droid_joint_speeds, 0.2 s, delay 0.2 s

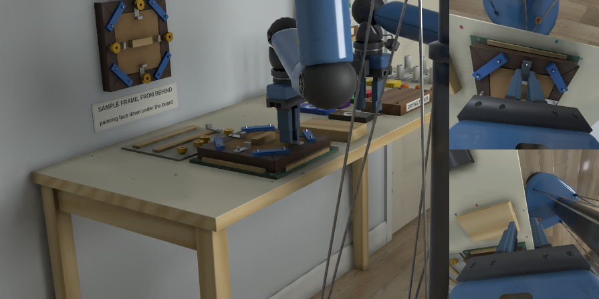R joints -26 -28 135 0 -107 -74, 240 -140 85, 0 0 -100, -99 -17 0, 32. L joints -32 -21 125 0 -104 42, 269 98 57, 0 0 -100, -17 99 0, 15. Torso joints 726. Base. Camera -863 1221 500, 74 -61 -28, -65 -76 -6

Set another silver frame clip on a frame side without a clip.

[0.00, 0.00, 0.00, 0.00, 0.00, 0.00, 0.66, 0.01, 0.00, -0.05, 0.00, 0.04, 0.00, 0.70, 0.000, 0.000, 0.000, 0.00]
